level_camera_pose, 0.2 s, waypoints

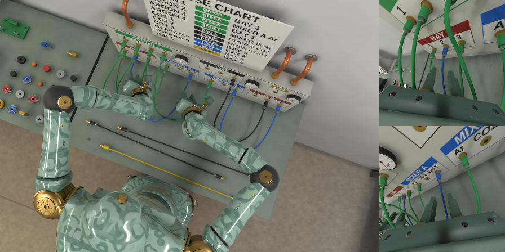R -2 1129 307, -13 67 73, 82 49 -30, 28. L -228 1135 392, -29 55 79, 69 69 -22, 28. Base. Camera 2072, 0 99 16, 100 0 0
R499782327487567573582549470028 L443784348471555579569569478028 B500500500

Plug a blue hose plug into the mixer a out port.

R498779317497570571582542462028 L442781339471559575577561481028
